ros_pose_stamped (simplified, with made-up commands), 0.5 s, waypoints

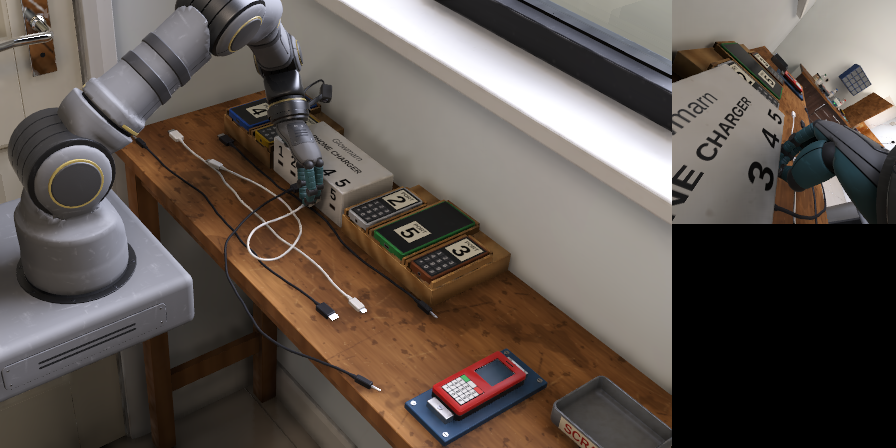R 445 34 838, -6 -12 -99, -27 -95 13, 0, tips 7 37 101, 18 48 105, 7 49 106. Base. Camera -267 -941 1689, 50 63 -60, 81 -59 5
pose: {position: {x: 0.4453, y: 0.0340, z: 0.8377}, orientation: {x: 0.988, y: -0.138, z: -0.020, w: 0.065}}
gripper: {position: 0.0000}
thumb: {thumb_x: 0.0067, thumb_y: 0.0369, thumb_z: 0.1010}
index: {index_x: 0.0181, index_y: 0.0483, index_z: 0.1049}
middle: {middle_x: 0.0066, middle_y: 0.0491, middle_z: 0.1058}
base: {forward: 0.0000, left: 0.0000, turn_left: 0.000}

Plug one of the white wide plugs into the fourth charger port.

pose: {position: {x: 0.4560, y: 0.0360, z: 0.8370}, orientation: {x: 0.988, y: -0.139, z: -0.017, w: 0.062}}
thumb: {thumb_x: 0.0187, thumb_y: 0.0698, thumb_z: 0.0780}
index: {index_x: 0.0163, index_y: 0.0208, index_z: 0.0883}
middle: {middle_x: 0.0038, middle_y: 0.0333, middle_z: 0.0961}
base: {forward: -0.0001, left: 0.0000, turn_left: 0.000}
